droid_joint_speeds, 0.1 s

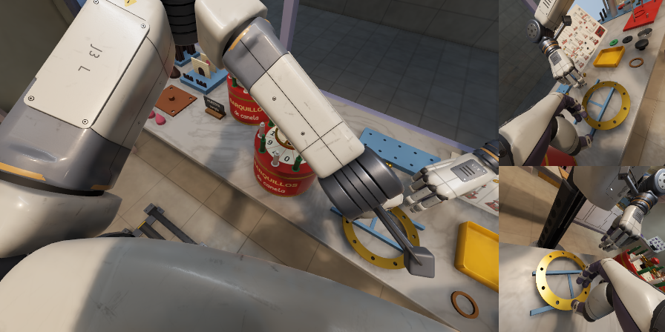R joints 101 73 -113 100 131 -84 -102, 401 -334 106, -3 4 -100, -53 85 5, 30, tips 15 24 124, 24 69 125, 6 70 125, -10 40 66, -21 39 59. L joints 113 -4 -107 121 58 -55 89, 318 -175 143, 2 -1 -100, -61 80 -2, 32, tips 15 -23 125, 23 -70 126, 6 -70 125, -10 -40 66, -21 -39 60. Torso joints 632. Camera 117 18 550, 53 14 -84, 26 -97 0

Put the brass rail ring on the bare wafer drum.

[-0.18, -0.06, -0.09, -0.08, -0.11, 0.12, -0.33, 0.68, 0.000, 0.000, 0.000, 0.000, 0.000, 0.000, 0.000, 0.000, 0.000, 0.000, 0.000, 0.000, 0.000, 0.000, 0.000, -1.13, -0.34, 0.07, -0.34, -0.67, -0.77, -0.13, 0.67, 0.000, 0.000, 0.000, 0.000, 0.000, 0.000, 0.000, 0.000, 0.000, 0.000, 0.000, 0.000, 0.000, 0.000, 0.000, -0.018]
